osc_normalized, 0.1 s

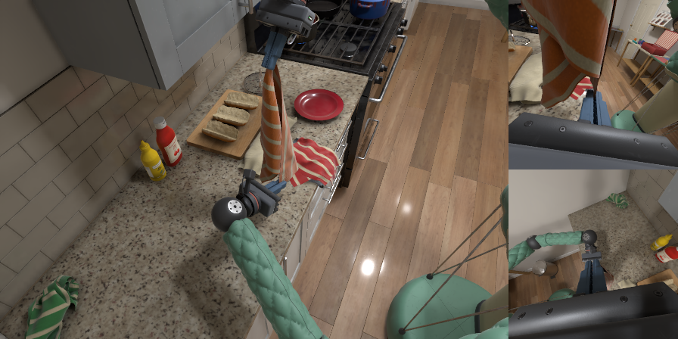R 810 48 967, 20 61 -77, 95 -31 0, 2. L 778 91 603, -38 -86 -34, -92 40 0, 2. Base. Camera 594 642 1366, 28 -58 -76, -94 -34 -8

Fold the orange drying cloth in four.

[-0.004, -0.013, -0.017, 0.004, 0.039, -0.041, 1.00, 0.002, 0.033, 0.003, 0.013, -0.018, 0.013, 1.00, 0.000, 0.000, 0.000]
